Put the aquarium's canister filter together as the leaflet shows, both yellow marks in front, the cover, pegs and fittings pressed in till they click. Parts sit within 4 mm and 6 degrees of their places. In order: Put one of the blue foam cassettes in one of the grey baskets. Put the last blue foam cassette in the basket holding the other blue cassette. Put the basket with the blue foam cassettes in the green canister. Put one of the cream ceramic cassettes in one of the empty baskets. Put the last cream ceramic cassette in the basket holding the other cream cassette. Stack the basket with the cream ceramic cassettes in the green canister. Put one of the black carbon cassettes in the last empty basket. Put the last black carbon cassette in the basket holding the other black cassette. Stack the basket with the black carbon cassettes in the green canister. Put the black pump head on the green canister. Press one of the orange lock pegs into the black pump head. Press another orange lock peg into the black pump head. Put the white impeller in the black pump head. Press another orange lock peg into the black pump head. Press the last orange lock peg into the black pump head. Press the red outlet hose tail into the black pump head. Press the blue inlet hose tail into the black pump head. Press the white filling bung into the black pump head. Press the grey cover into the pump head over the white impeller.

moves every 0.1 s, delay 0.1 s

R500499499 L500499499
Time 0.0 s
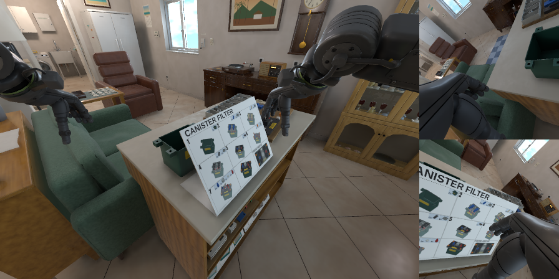C534 R544544339500600500483500599081t513490603i518589604m503590605r489590602l476588586e609514274 L422544332500600500517500401081t513510603i518411604m503410605r489410602l476412586e395503240 E490534

E493510
E476532
E458557
E449569
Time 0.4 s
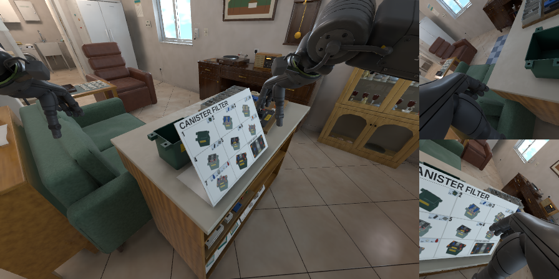C541 R535541343500600500475500597081t513490603i518589604m503590605r489590602l476588586e605512283 L414542326500600500525500403081t513510603i518411604m503410605r489410602l476412586e394501232 E486540

E458558
hold
hold
hold
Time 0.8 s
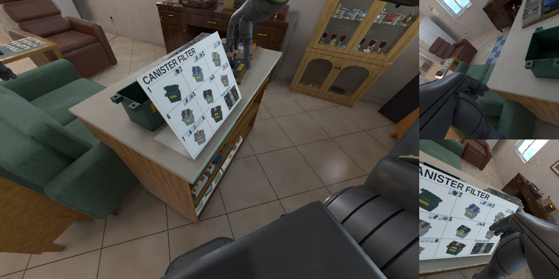C552 R518538349500600500462500592081t513490603i518589604m503590605r489590602l476588586e597508300 L401538316500600500538500408081t513510603i518411604m503410605r489410602l476412586e395497220 E477551

hold
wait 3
R500498499 L500498499
R500493499e500493500 L500493499e500493501
R501485499e500485500 L501485499e500485501
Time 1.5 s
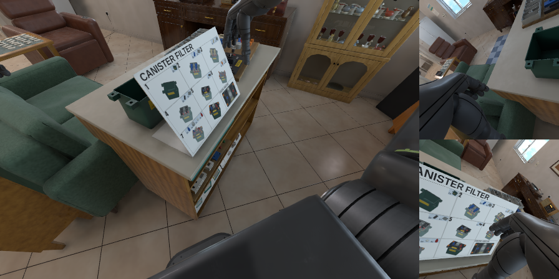C552 R518537350500600500461500592081t513490603i518589604m503590605r489590602l476588586e596508301 L401538315500600500539500408081t513510603i518411604m503410605r489410602l476412586e395497219 E477552

R501476498e500477500 L501476498e500477501
R501469498e499473500 L501469498e501473501
R500468498e498472501 L500468498e501473501
R500470499e498473501 L500471499e501473501
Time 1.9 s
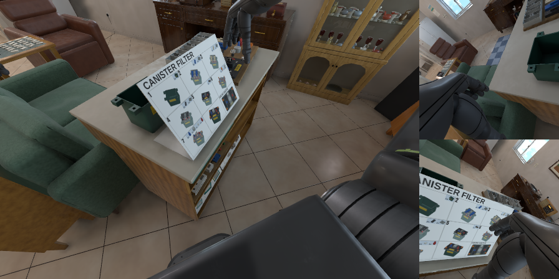C552 R518536349500600500461500592081t513490603i518589604m503590605r489590602l476588586e596508300 L401537315500600500539500408081t513510603i518411604m503410605r489410602l476412586e395497219 E477552

R500472499e499473501 L500472499e500474501
R500473499e499473501 L500473499e500473501
R500473499e500473500 L500472499e500473501
R500473499e500473500 L500473499e500473501
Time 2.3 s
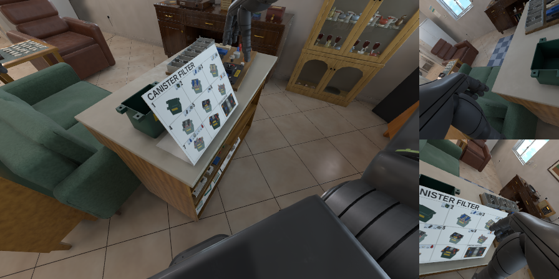C552 R518536349500600500461500592081t513490603i518589604m503590605r489590602l476588586e596508300 L401537315500600500538500408081t513510603i518411604m503410605r489410602l476412586e395497219 E477552

R501473499e500473500 L501473499e500474501
R501474499e500474501 L501474499e500474501
R501477499e500475501 L501477499e499475501
R500484499e501480501 L500484499e499479501
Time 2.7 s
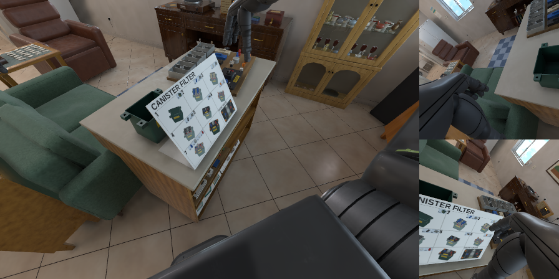C552 R518536350500600500461500592081t513490603i518589604m503590605r489590602l476588586e596508300 L401537315500600500539500408081t513510603i518411604m503410605r489410602l476412586e395497219 E477552

hold
hold
hold
hold
hold
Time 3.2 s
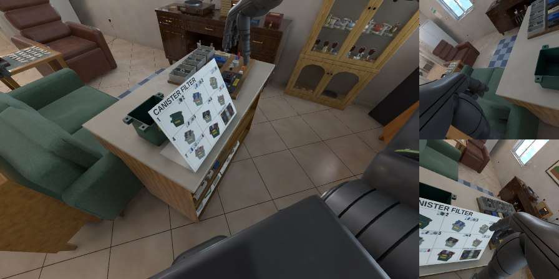C552 R518538350500600500461500592081t513490603i518589604m503590605r489590602l476588586e596508300 L401538315500600500539500408081t513510603i518411604m503410605r489410602l476412586e395497219 E477552

B500497502
B500492506
R502499499 B499487510
B499483512
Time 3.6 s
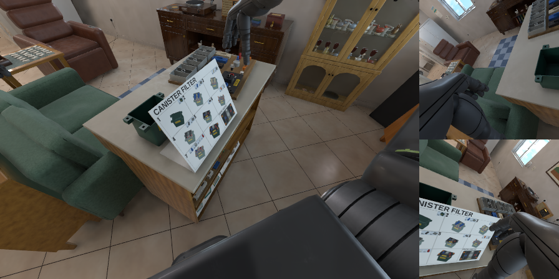C552 R518538350500600500461500592081t513490603i518589604m503590605r489590602l476588586e597508301 L401539315500600500539500408081t513510603i518411604m503410605r489410602l476412586e396497219 E477552

B499479515
B499474519
B499470522
B499466525
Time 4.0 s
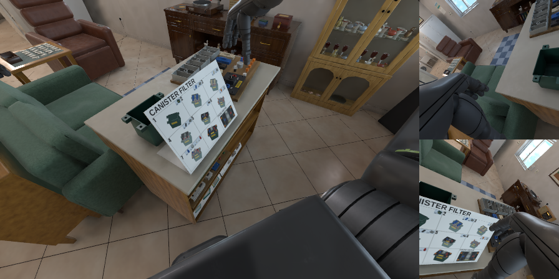C552 R518538350500600500461500592081t513490603i518589604m503590605r489590602l476588586e597508301 L401538315500600500539500408081t513510603i518411604m503410605r489410602l476412586e396497219 E477552

B498462527
B498458530
B499455533
B499451536
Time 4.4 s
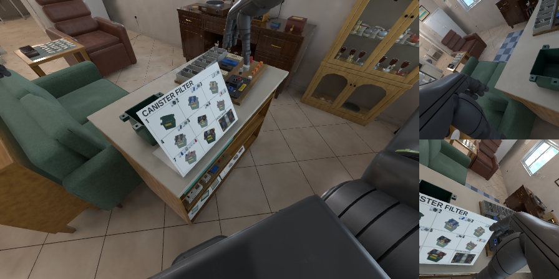C552 R518537350500600500461500592081t513490603i518589604m503590605r489590602l476588586e597508301 L401538315500600500539500408081t513510603i518411604m503410605r489410602l476412586e395497220 E477552

L501499500 B499448538
B499445540
B498442542
B498440544
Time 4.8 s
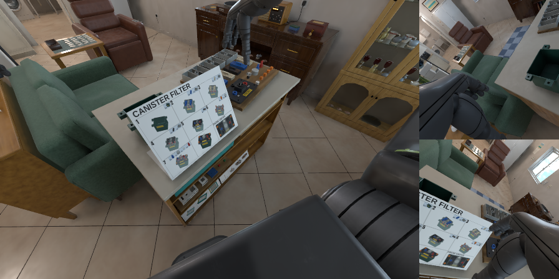C552 R518538350500600500461500592081t513490603i518589604m503590605r489590602l476588586e597508301 L401538315500600500539500408081t513510603i518411604m503410605r489410602l476412586e396497219 E477552

B499438545
B499436547
B499434548
B499432549
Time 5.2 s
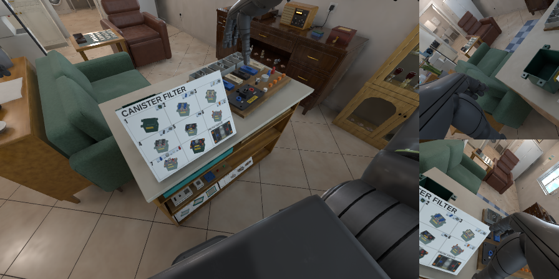C552 R518538350500600500461500592081t513490603i518589604m503590605r489590602l476588586e596508301 L401538315500600500539500408081t513510603i518411604m503410605r489410602l476412586e395497220 E477552

B499431550
B499431551
B499430551
B499430551
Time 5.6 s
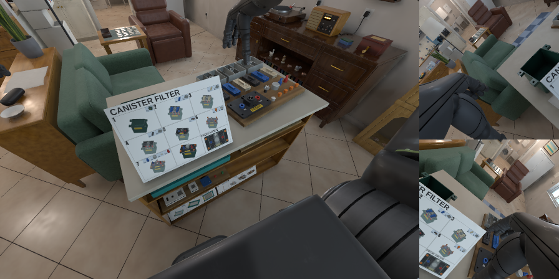C552 R518538350500600500461500592081t513490603i518589604m503590605r489590602l476588586e596508301 L401538315500600500539500408081t513510603i518411604m503410605r489410602l476412586e395497220 E477552

B499430551
B499430550
B499431550
B499432549
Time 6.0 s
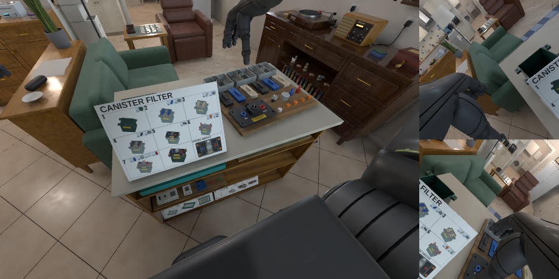C552 R518538350500600500461500592081t513490603i518589604m503590605r489590602l476588586e596508301 L401538315500600500539500408081t513510603i518411604m503410605r489410602l476412586e395497219 E477552

B499434548
B499435547
B499437546
B498439545
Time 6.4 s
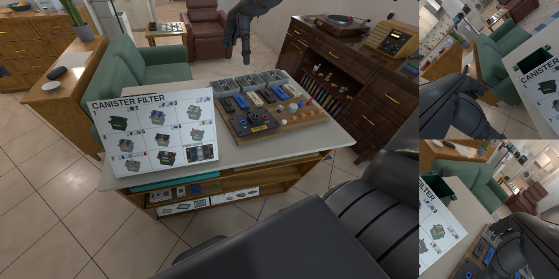C552 R518538350500600500461500592081t513490603i518589604m503590605r489590602l476588586e596508301 L401538315500600500539500408081t513510603i518411604m503410605r489410602l476412586e395497219 E477552

B498442543
B499444541
B499447538
B499450536
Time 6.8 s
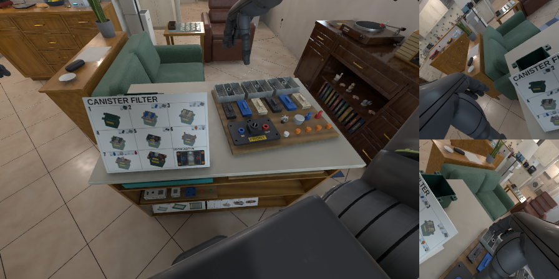C552 R518538350500600500461500592081t513490603i518589604m503590605r489590602l476588586e596508301 L401538315500600500539500408081t513510603i518411604m503410605r489410602l476412586e395497219 E477552

B499454534
B499457531
B498461528
B498465526
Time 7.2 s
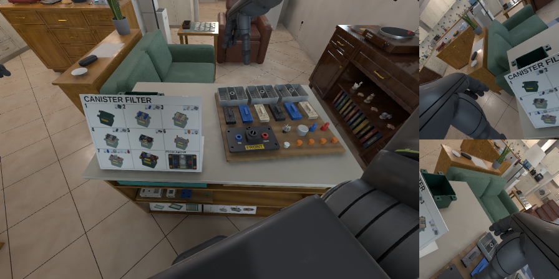C552 R518538350500600500461500592081t513490603i518589604m503590605r489590602l476588586e596508300 L401538315500600500539500408081t513510603i518411604m503410605r489410602l476412586e395497219 E477552

B499469523
B499473520
B499477516
B499482513
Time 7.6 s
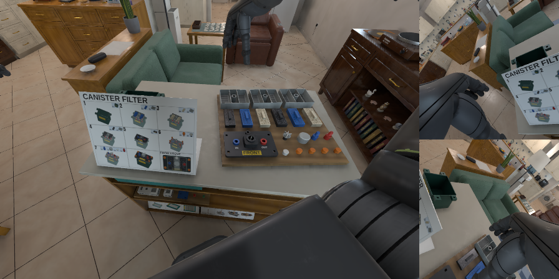C552 R518538350500600500461500592081t513490603i518589604m503590605r489590602l476588586e596508300 L401538315500600500539500408081t513510603i518411604m503410605r489410602l476412586e395497219 E477552

B499487510
B499491507
B500495504
hold
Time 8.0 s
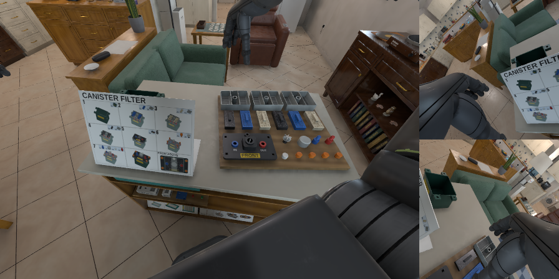C552 R518538350500600500461500592081t513490603i518589604m503590605r489590602l476588586e596508300 L401538315500600500539500408081t513510603i518411604m503410605r489410602l476412586e395497219 E477552

hold
hold
hold
hold
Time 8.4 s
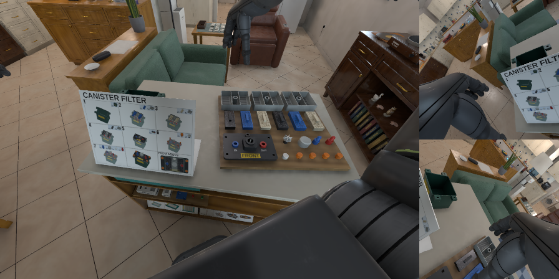C552 R518538350500600500461500592081t513490603i518589604m503590605r489590602l476588586e597508300 L401538315500600500539500408081t513510603i518411604m503410605r489410602l476412586e395497219 E477552

B500500501
B501499507
B502498519
B504497532
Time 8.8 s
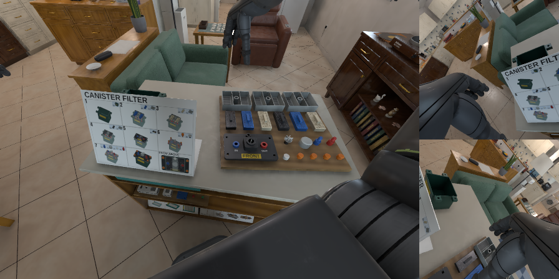C552 R518538350500600500461500592081t513490603i518589604m503590605r489590602l476588586e596508301 L401538315500600500539500408081t513510603i518411604m503410605r489410602l476412586e395497219 E477552

B506496543
B507495553
B508495562
B509494569
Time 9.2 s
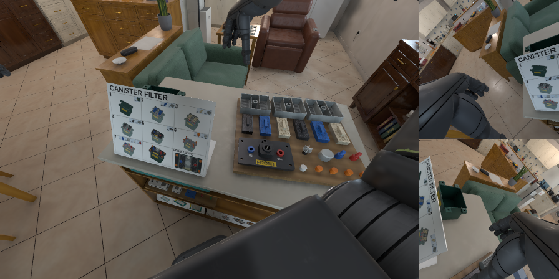C552 R518538350500600500461500592081t513490603i518589604m503590605r489590602l476588586e596508300 L401538315500600500539500408081t513510603i518411604m503410605r489410602l476412586e395497219 E477552

B510494573
B510493576
B510493576
B510494574
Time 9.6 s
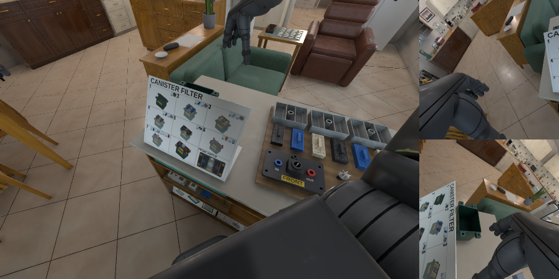C552 R518538350500600500461500592081t513490603i518589604m503590605r489590602l476588586e597508300 L401538315500600500539500408081t513510603i518411604m503410605r489410602l476412586e395497219 E477552

B510494570
B509494565
B508495557
B506496546
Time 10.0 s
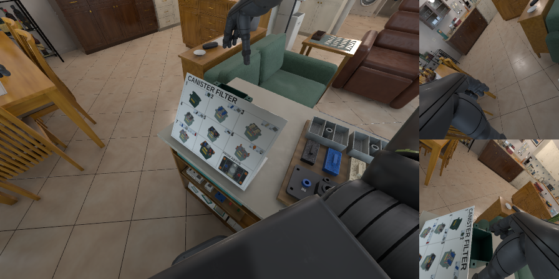C552 R518538349500600500461500592081t513490603i518589604m503590605r489590602l476588586e597508300 L401538315500600500539500408081t513510603i518411604m503410605r489410602l476412586e395497219 E477552

B504497535
B503498523
B502499511
hold
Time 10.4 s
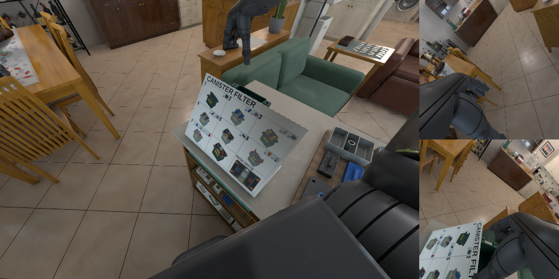C552 R518537349500600500461500592081t513490603i518589604m503590605r489590602l476588586e597508300 L401538315500600500539500408081t513510603i518411604m503410605r489410602l476412586e395497219 E477552

hold
hold
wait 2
E494500
E474500
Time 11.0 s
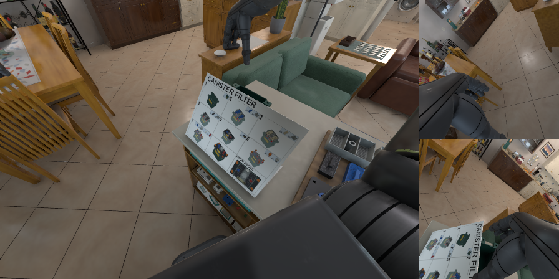C552 R518538350500600500461500592081t513490603i518589604m503590605r489590602l476588586e596508301 L401538315500600500539500408081t513510603i518411604m503410605r489410602l476412586e395497219 E477552

E442500
E410500
E389500
E385500
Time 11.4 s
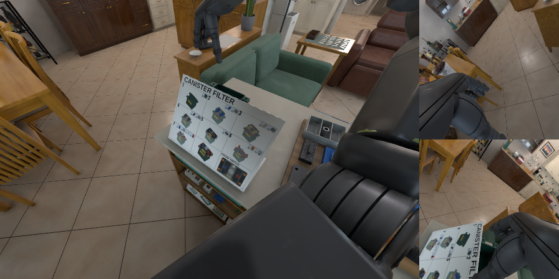C552 R487538350500600500439500579081t513490603i518589604m503590605r489590602l476588586e576508323 L383538287500600500561500421081t513510603i518411604m503410605r489410602l476412586e402497192 E462552

E399500
E429500
hold
hold
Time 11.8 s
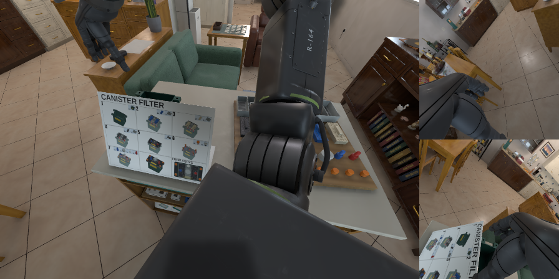C552 R441538334500600500412500548081t513490603i518589604m503590605r489590602l476588586e534508345 L371538235500600500588500452081t513510603i518411604m503410605r489410602l476412586e426497156 E439552

hold
hold
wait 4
Ri501500500r500491501l500498501
Rm501500500r500464495l502480506
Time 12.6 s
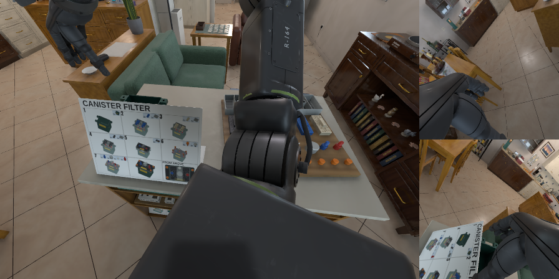C552 R438538332500600500411500545081t513490603i518589604m503590605r489590602l476588586e530508346 L371538231500600500589500455081t513510603i518411604m503410605r489410602l476412586e429497153 E437552

Ri502500500m502500500r502446473l505455497
Rr502457456l506448473
Rr502480463l503468461
Rl502489471
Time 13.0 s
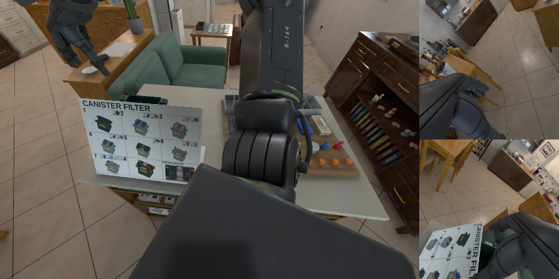C552 R438538332500600500411500545081t513490603i520589604m505590605r491534569l482535574e530508346 L371538231500600500589500455081t513510603i518411604m503410605r489410602l476412586e429497153 E437552

Rl500500486
Rr500500495l501500495
R501500499499500500500r500501497l500501497
R500501496496501501500r500501497l500500499
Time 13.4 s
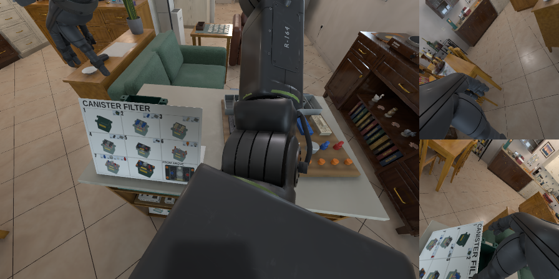C552 R438538332500600500411500545081t513489603i520589604m505590605r491533557l482532551e530508346 L371538231500600500589500455081t513510603i518411604m503410605r489410602l476412586e429497153 E437552

R498504492491503502500r500500499l500500499
R495508487484505504500
R493511482477508505500
R491512478469512506500
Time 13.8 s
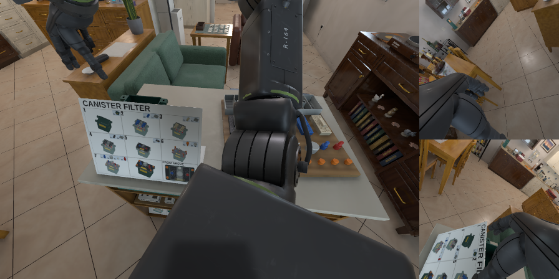C552 R437539329497599488413503549081t513489603i520589604m505590605r492534556l482533550e529510347 L371538231500600500589500455081t513510603i518411604m503410605r489410602l476412586e429497153 E437552

R489511474461515505500
R488509471453519504500
R487505471445524503500
R487500473437529500500
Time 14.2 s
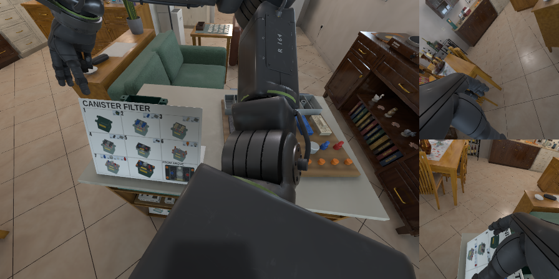C552 R432543319486583446422524558081t513489603i520589604m505590605r492534556l482533550e529517350 L371538231500600500589500455081t513510603i518411604m503410605r489410602l476412586e429497153 E437552

R486495480430533496500e504534513
R485490490423537492500e507539513
R485487503417540487500e510540511
R486488519411542482500e514539508
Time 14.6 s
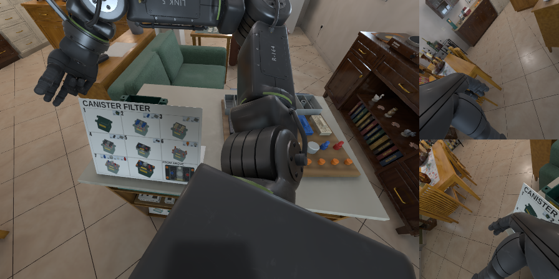C552 R426539311458522412447572543081t513489603i520589604m505590605r492534556l482533550e531529355 L371538231500600500589500455081t513510603i518411604m503410605r489410602l476412586e429497153 E437552

R488492536405543477500e518538505
R491500553399543474500e522536502
R496512568395543472500e526535500
R504526580391543472500e530532497
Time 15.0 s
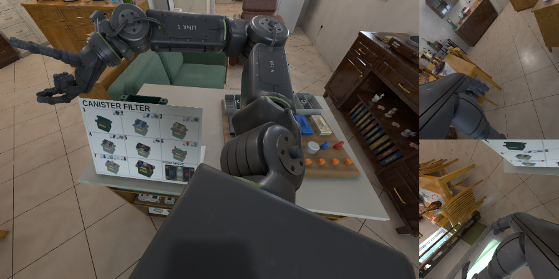C552 R420535325417459461474589463081t513489603i520589604m505590605r492534555l482533550e538541356 L371538231500600500589500455081t513510603i518411604m503410605r489410602l476412586e429497153 E437552

R515541586389543473500e533527493
R527555587387544477500
R539567584387547482500
R552575577389550487500e538509484 Le499500500
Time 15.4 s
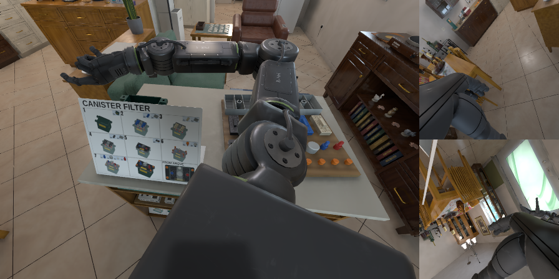C552 R425550357412498547453502412081t513489603i520589604m505590605r492534555l482533550e550549353 L371538231500600500589500455081t513510603i518411604m503410605r489410602l476412586e429497153 E437552

R564580568392554492500e538503483
R574579557398559498500e536494481 Le500499501
R583575546406564502500e534489479
R590570536415569504500e530483479
